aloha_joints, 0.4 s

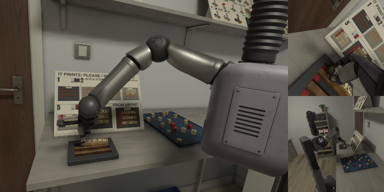R joints 114 -8 33 83 89 57 -53, 557 8 31, 3 -2 -100, 79 -61 4, 12, tips 12 22 104, 13 54 106, 6 38 52, -8 36 47. Torso joints 821. Base. Camera 74 439 379, 46 -86 -23, -86 -49 10
[1.993, -0.144, 0.582, 1.446, 1.550, 0.993, -0.931, 0.14, 0.012, 0.022, 0.104, 0.013, 0.054, 0.106, 0.006, 0.038, 0.052, -0.008, 0.036, 0.047, 0.821, 0.000, 0.000, 0.000]

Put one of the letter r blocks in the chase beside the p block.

[1.993, -0.144, 0.582, 1.446, 1.550, 0.993, -0.932, 0.19, 0.012, 0.020, 0.104, 0.013, 0.060, 0.106, 0.006, 0.037, 0.060, -0.008, 0.036, 0.053, 0.821, 0.000, 0.000, 0.000]
